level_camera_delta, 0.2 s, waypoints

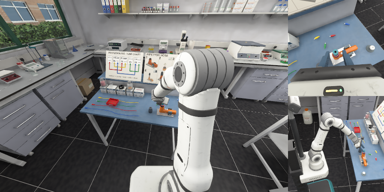R 155 542 577, 34 76 56, 86 0 -51, 42. Base. Head 0 40. Camera 1546, 0 64 77, 100 0 0

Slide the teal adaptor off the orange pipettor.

R501502502 B500500500
